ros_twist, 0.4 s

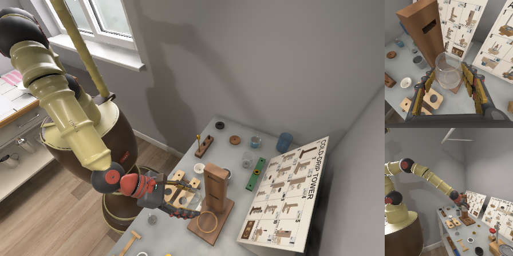R 655 -86 207, 62 37 -69, 51 -86 -1, 67. Base. Camera 827 -278 838, -39 56 -74, 87 49 -8

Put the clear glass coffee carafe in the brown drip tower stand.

twist: {linear: {x: 0.077, y: 0.004, z: -0.182}, angular: {x: 0.09, y: -0.13, z: 0.52}}
gripper: {position: 0.058}
cmd_vel: {linear: {x: 0.000, y: 0.000}, angular: {z: 0.000}}
